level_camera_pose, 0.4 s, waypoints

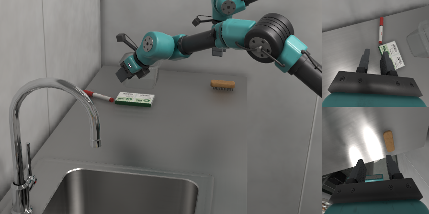R 236 602 1906, 0 100 0, 31 0 95, 52. L -104 643 1729, -58 70 42, 59 0 80, 29. Camera 779, 1 40 92, 100 -3 0
R559650727500600500531500595052 L474661682442570542559500580029

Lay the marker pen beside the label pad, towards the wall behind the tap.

L476659679443571542560500580029
